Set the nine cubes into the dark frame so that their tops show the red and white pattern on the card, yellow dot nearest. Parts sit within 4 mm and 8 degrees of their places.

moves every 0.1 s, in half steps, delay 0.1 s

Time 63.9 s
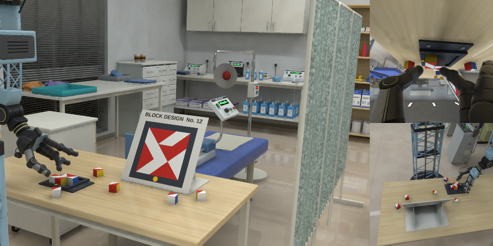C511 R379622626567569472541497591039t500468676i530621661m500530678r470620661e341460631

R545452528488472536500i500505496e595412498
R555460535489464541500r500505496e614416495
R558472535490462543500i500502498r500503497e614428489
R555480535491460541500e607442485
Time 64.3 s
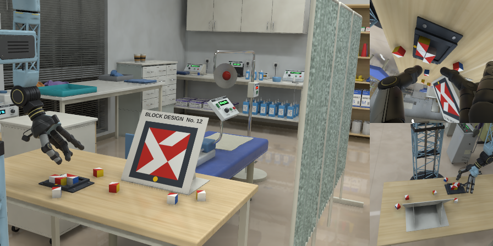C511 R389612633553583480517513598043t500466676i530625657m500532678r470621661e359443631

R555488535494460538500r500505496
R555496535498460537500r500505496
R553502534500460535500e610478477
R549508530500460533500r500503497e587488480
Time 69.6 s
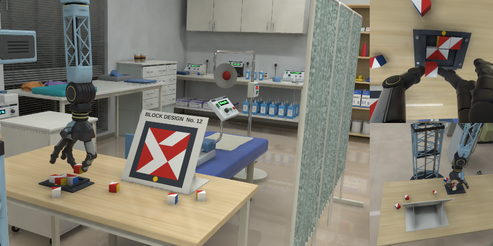C511 R404619631496600503411495546026t500474676i530606670m500523678r470607670e397435625

hold
R500502500
R497506500
R497510500
R499510499
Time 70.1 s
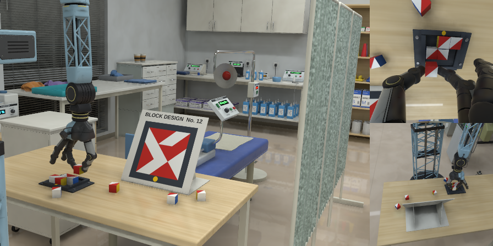C511 R404620631496600503411495546026t500474676i530606670m500523678r470605671e397436625

R499510499
R499510499
R499510499
R500510497
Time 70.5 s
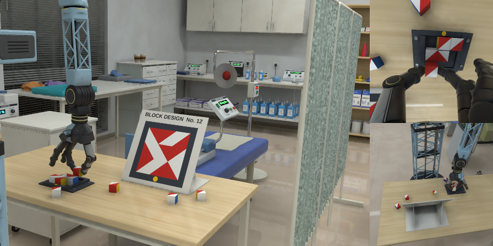C511 R403622631496600503411496546026t500474676i530606670m500523678r470605671e395438626

R500510497
R500512497
R499512499
R499510499
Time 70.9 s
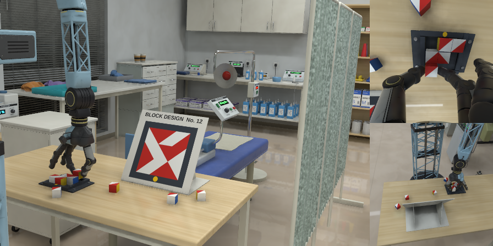C511 R403624630496600503411495546026t500474676i530606670m500523678r470605671e394441628

R500510500
R500510500
R500508500
hold
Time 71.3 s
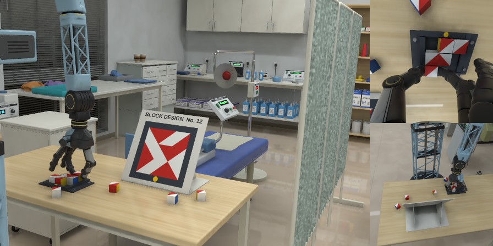C511 R403627630496600503411495546026t500474676i530606670m500523678r470605671e393443628

hold
hold
R500502500t500502499m500497499
R500504500t500501500m500499500
Rt500499500m500501500
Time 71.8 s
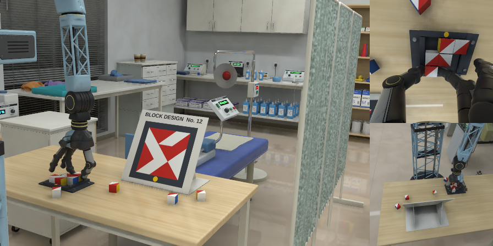C511 R403627630496600503411495546026t500474676i530606670m500523678r470605671e392444629

hold
Rt500498500m500501500
Rt500498500
Rt500494500m500504500
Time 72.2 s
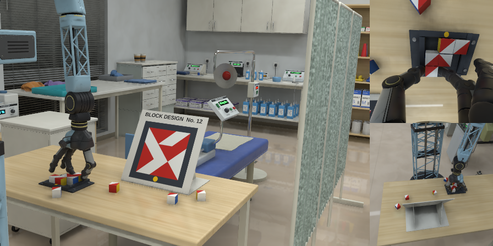C511 R403628630496600503411496546029t500473676i530606670m500525678r470605671e392444629

Rt500493500i500509494m500505500r500509494
Rt500496500i500513491r500514490
Rt500499500i500514490r500515489
R500498500i500509493r500511492
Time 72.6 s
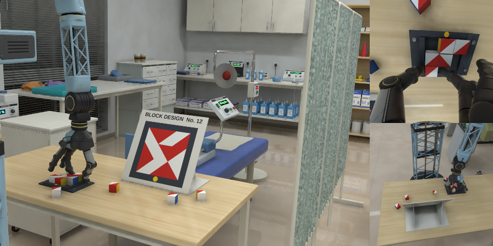C511 R403628630496600503411495546039t500467676i530613666m500529679r470612666e392444629

R500490500i500507495r500507495
R500476500
R500454500r500501499
R500436500500498500500
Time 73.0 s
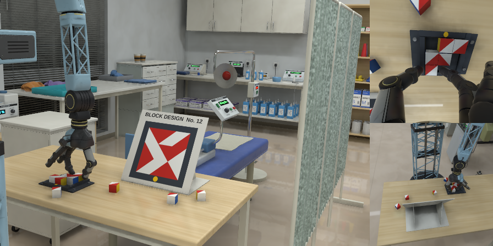C511 R403626630496600503411495546039t500467676i530624657m500530679r470623658e393442628

R500444500r500502498
R501466499
R500488500
R500496500r500503497
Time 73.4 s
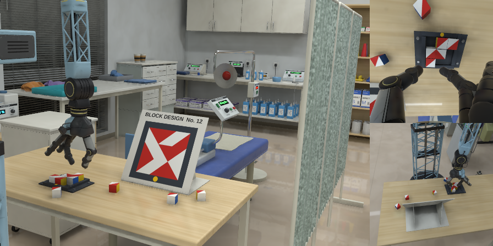C511 R403615630496600503411496545039t500467676i530624657m500530679r470623659e396431624

hold
hold
hold
Rt500492503m500508502
Rt500472506m500528505
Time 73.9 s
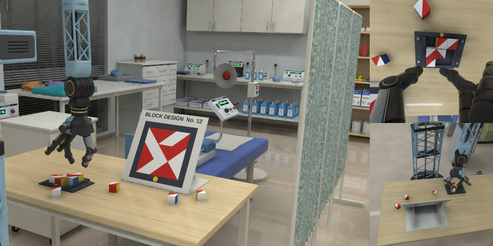C511 R403614630496600503411496545039t500467676i530624657m500530679r470622659e397430623

Rt500453503m500542503
Rt500449497m500549497
Rt500466495m500535495
hold
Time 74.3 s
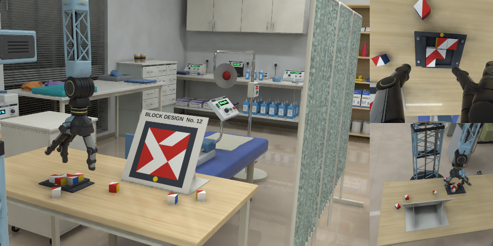C511 R403614630496600503411496545122t500427682i530624657m500572683r470622659e397430623

Rt500490496m500506498
hold
Rt500498498m500499499r500502498
R504500498t500504499m500495499
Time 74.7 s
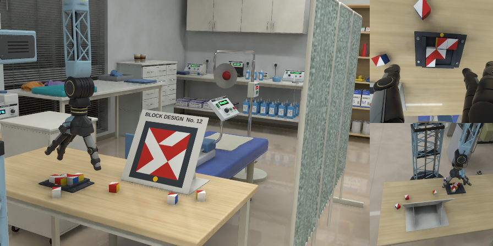C511 R403614630496600503411496545152t500408676i530624657m500590679r470622659e397430623

R511500494t500508500m500492500
R529500486t500510500m500491500r500503497
R552500477500498500500t500510500m500490500
R577500465500496500500t500509500m500490500
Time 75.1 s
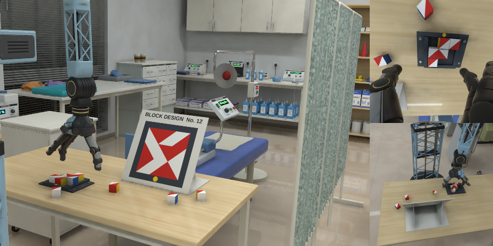C511 R405614629496600503411496545146t500414676i530624657m500583678r470621660e399430623

R595500457500494500500t500507500m500490500
R606502451500494500500t500506499m500489499e582504468
R610504450499494499500t500506499m500489499e589506460
R612504448499494499500t500507500m500489500e599504450
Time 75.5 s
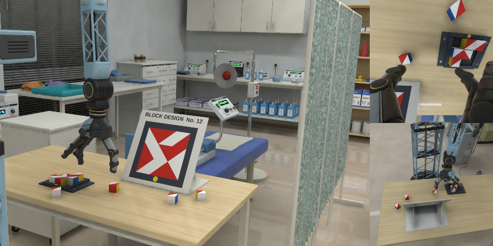C511 R425614620496600502409496542119t500425676i530624657m500568678r470621661e415431617

R613504450t500508500m500490500e568508465
R614504448500496500500t500508500m500489500e543518480
R610506450499494499500t500509500m500489500e536520485
R611508448500494497500t500509500m500489496e538522483
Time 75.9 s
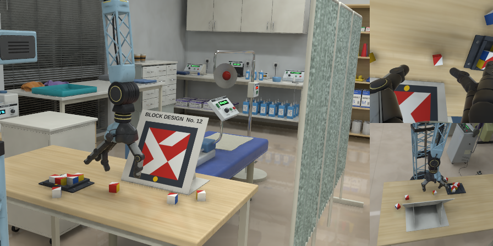C511 R449615610496600502408496538098t500433676i530624657m500555678r470621661e430433610

R614508448500494497500t500509500m500489491e539526482
R613508450500494497500t500509500m500489487e540528480
R610510450499496499500t500509500m500490487e542532479
R600512454499496499500t500509498m500490491
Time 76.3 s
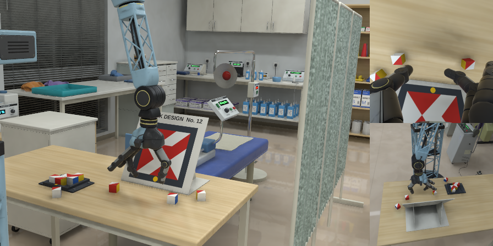C511 R474617598497600501406497533073t500443676i530624657m500539669r470621661e439439606

R586512460500496497500t500510494m500496496
R560510474500496497500t500511489m500497499
R536508482t500511485m500497500
R518504492t500510487
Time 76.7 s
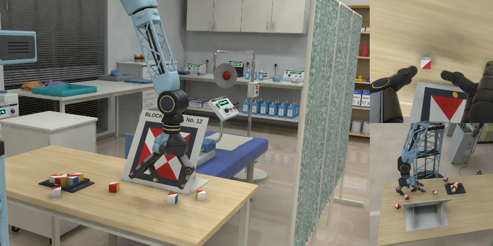C511 R492619590498600500405498531052t500456671i530624657m500531660r470621661e446446603

Rt500509492
Rt500498504i500499501m500496499r500503497
Rt500495504i500500499m500500499r500504496
Rt500498499m500501500
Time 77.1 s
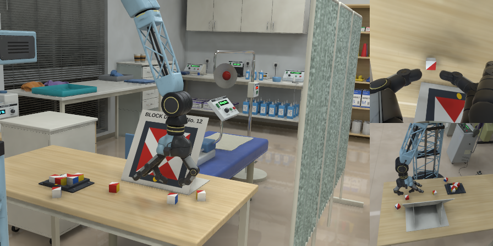C511 R494620589498600500405498530038t500466659i530624657m500528660r470620661e447447602

Rt500503496
Rt500505497
hold
Rt500503500
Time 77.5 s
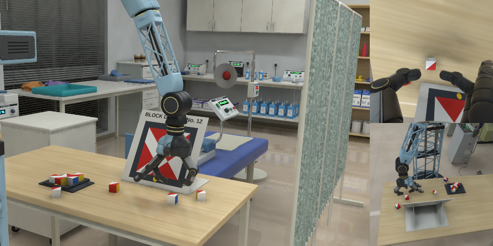C511 R494620589498600500405498530040t500466658i530619662m500529660r470620661e447447602

Ri500505496
R500502500t500502500
R500506500
R500510500i500504497
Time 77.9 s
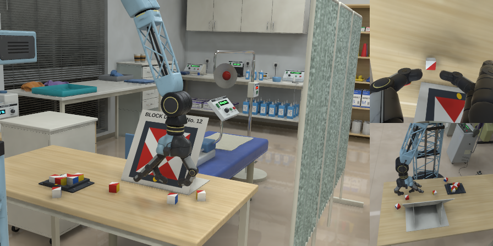C511 R494620589498600500405498530037t500468658i530620661m500529660r470620661e447447602

R500518500
R499526501t500502500m500498500
R499530501t500501499i500501499
R500530500t500502499i500496504m500496499r500502498
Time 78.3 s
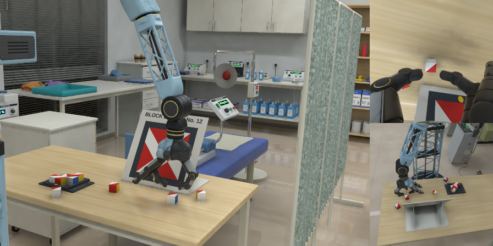C511 R494624589498600500405498530036t500469658i530624657m500528660r470620661e448451602

R499524499t500502500i500501500m500498500r500505496
R500516500t500501500i500500499m500499500
R500510500t500502499i500498501m500497499r500502498
R500508500t500502500i500501499m500497500r500503497
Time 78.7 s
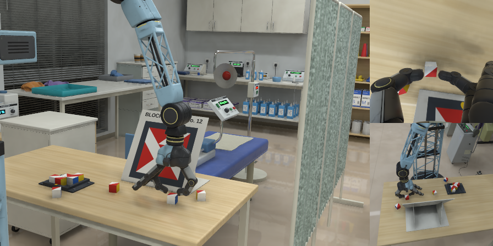C511 R494629589498600500405498530031t500471658i530623658m500526660r470621660e449455602

Rt500504500m500495500
Rt500504501m500496501
Rt500504500m500496500
Rt500504500m500495500
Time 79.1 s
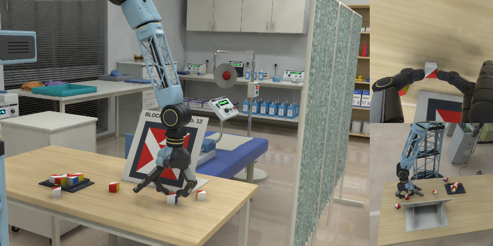C511 R494630589498600500405498530023t500474658i530621660m500521660r470620661e449456602

R500498500t500500499m500499499
R500494500t500501499i500500499m500496498r500502498
R500488500t500501498i500497503r500498501e501484496
R496468502t500503498i500496504m500495498r500497503
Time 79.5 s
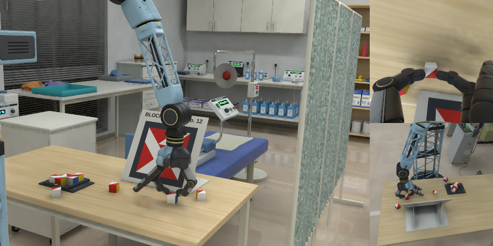C511 R494629589498600500405498530022t500475658i530620661m500520660r470619662e449456602

R489450503500496500500t500503499i500497503r500497502
R471442511500488500500i500496503
R448446520500482500500r500498501
R425460531500474500500i500497502r500495504
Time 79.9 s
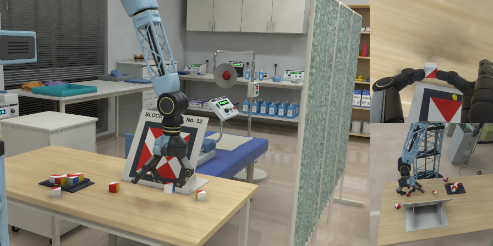C511 R490619591499600501403499525022t500475658i530615665m500520660r470615665e447446602

R405478537499466501500i500497502r500494504e473456508
R392492542499460501500i500497502r500496503e478464506
R390498545500458500500i500497502r500500499
R387500545499458501500i500497502r500499500
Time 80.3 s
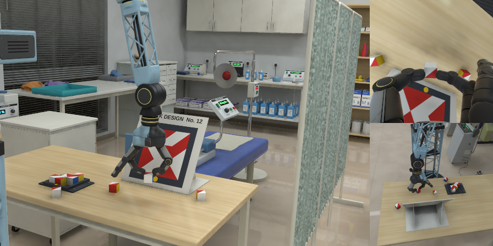C511 R473615598499600500400499503022t500475658i530612667m500520660r470609669e442435603

R388498543500460503500
R385500543500458503500i500498501r500496502
R388500541501458501500e519496482
R388500543501460501500i500498501e501502499
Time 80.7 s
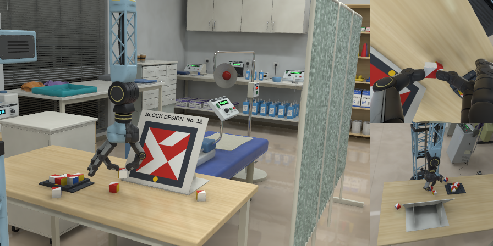C511 R445615608499600499405498468022t500475658i530609669m500520660r470607670e440431602

R388500546501460501500i500497501r500499501e472504524
R385500546500458503500e441504546
R387500545500458500500
R388500543500460500500
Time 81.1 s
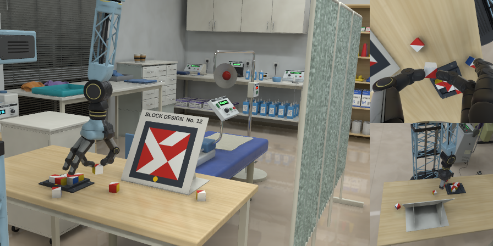C511 R421615618499600499420498440022t500475658i530605671m500520660r470606671e435432606

R388500543500460500500
R392500542500460500500
R401504539500464500500
R419508531500470500500
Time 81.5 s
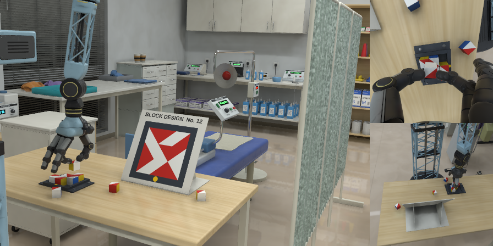C511 R398615627500600499441499419022t500475658i530605671m500520660r470605671e414432618

R437514523500476500500
R462518517500486500500
R482518508501494501500
R494512503501498501500
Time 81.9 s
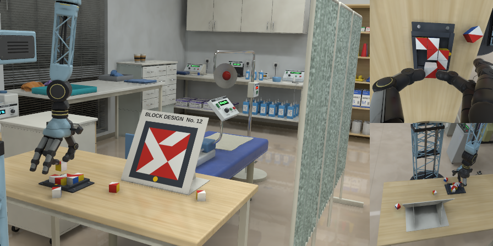C511 R386618631500600498453499412022t500475658i530605671m500520660r470605671e396434625

R501506501
hold
hold
hold
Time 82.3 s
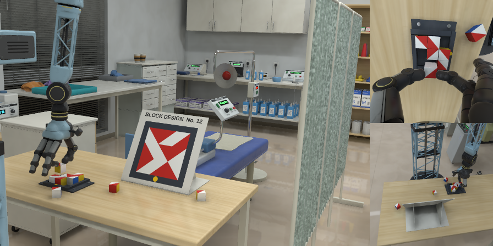C511 R386620632499600499454499411022t500475658i530605671m500520660r470605671e399436625

hold
hold
hold
R500504497
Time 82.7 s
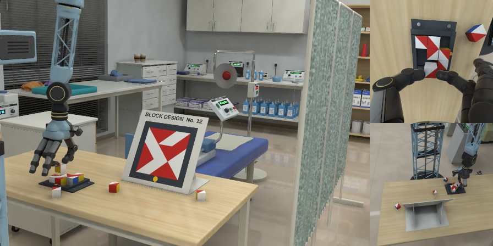C511 R386620632499600499454499411022t500475658i530605671m500520660r470605671e399436625

R500508497501500499500
R500510497
R501508499501500499500
R500508500
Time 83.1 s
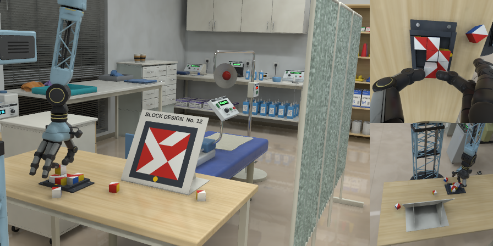C511 R386621631500600499454500411022t500475658i530605671m500520660r470605671e402438624

R501510499
R503510497
R501510496
R498510496
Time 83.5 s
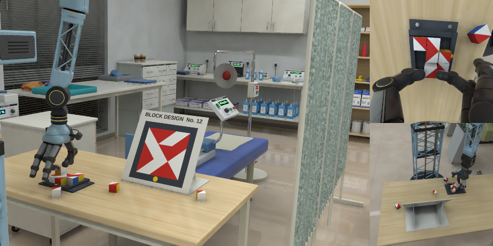C511 R386624631501600500454500411022t500475658i530605671m500520660r470605671e405441624

R498510496
R500508497
R501508499
R500510500
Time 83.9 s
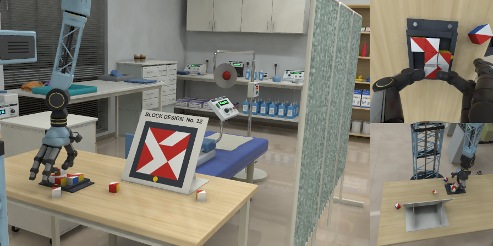C511 R386626630500600500454500411022t500475658i530605671m500520660r470605671e407443624

R500510500
R500506500
hold
hold
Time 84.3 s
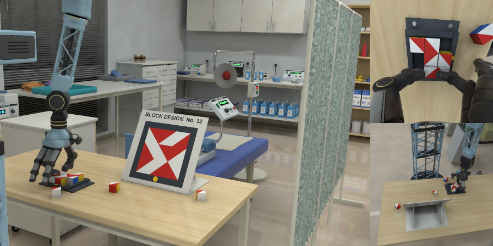C511 R386628630500600500454500411022t500475658i530605671m500520660r470605671e408445624

R501502499t500502499m500498499
R501504499t500501500m500499500
Rt500499500m500501500
hold
Rt500498500m500502500
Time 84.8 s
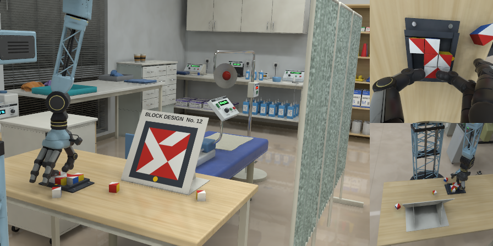C511 R386628630500600500454500411022t500474658i530605671m500520660r470605671e408446624

Rt500496500i500508495m500505500r500508495
Rt500494500i500512492m500508500r500513491
Rt500496500i500512492r500514490
Ri500510493r500511492
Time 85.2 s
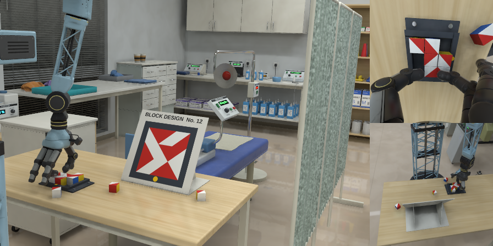C511 R386628630500600500454500411030t500471658i530612667m500525660r470612667e408446624

Ri500508494r500507494
R500498500
R500494500i500503497r500502498
R500486500
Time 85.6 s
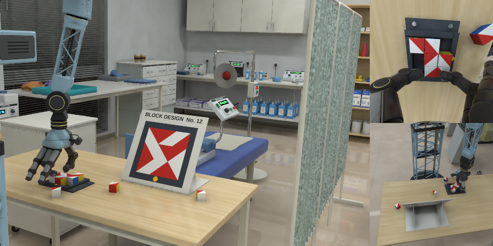C511 R386628630500600500454500411036t500469658i530622659m500528660r470622659e408446624

R500474500r500501499
R501468490500506500500i500501499
R504466479500514500500
R510474457499530501500e552484474
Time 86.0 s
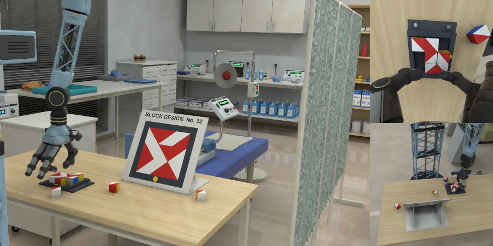C511 R386623630501600500453500412037t500469658i530624657m500529660r470624657e408441623

R512486435499544501500e575500466
R514494417499556501500e599516456
R517498406499564501500e604526450
R517502406499562501500e604534444
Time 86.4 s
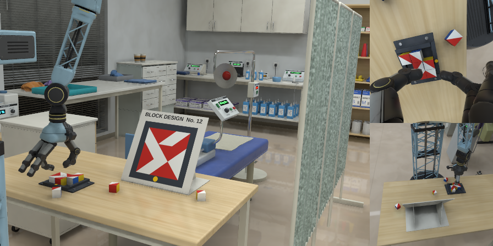C511 R389619617500600499428500430037t500469658i530624657m500529660r470624657e424440616

R513504416500558500500e611544434
R512504432500548500500e601544433
R510504452501534501500e570534448
R505504472499520501500e540520469
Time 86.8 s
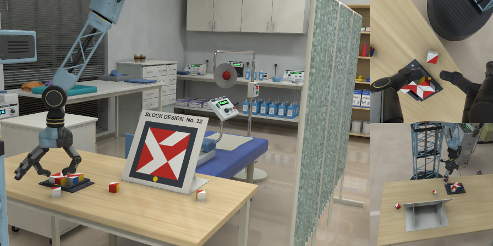C511 R392620599499600500406499466036t500469658i530624657m500529660r470624657e447449603

R500502489e519508485
R500502497e507502496
Re500502500
hold
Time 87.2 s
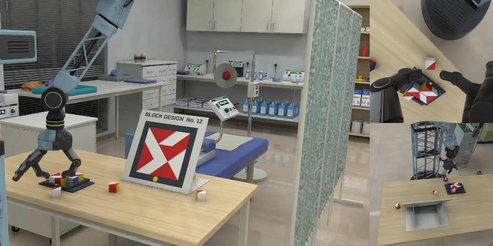C511 R392621595499600499403499475036t500469658i530624657m500529660r470624657e452452599

hold
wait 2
R500504500
R500510500
R500520500
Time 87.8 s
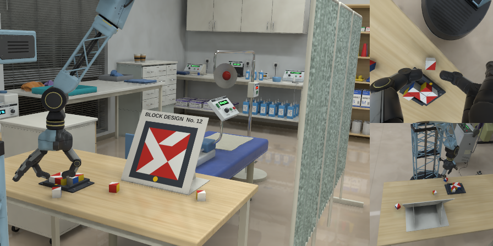C511 R393621595499600499403499475036t500469658i530624657m500529660r470624657e452452599

R500526500t500502500m500498500
R500530500t500501499
R500530500t500503499i500497503m500496499r500496504
R500524500t500503500i500501500m500498500r500501500
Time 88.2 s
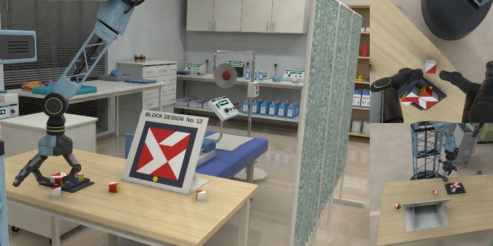C511 R393626595499600499403498475034t500470658i530624657m500527660r470624657e453458599

R500516500t500501500r500501500
R500510500503500500500t500502499i500496503m500497499r500498502
R500506500t500502500i500500499m500497500r500500499
Rt500504500i500501499m500495500
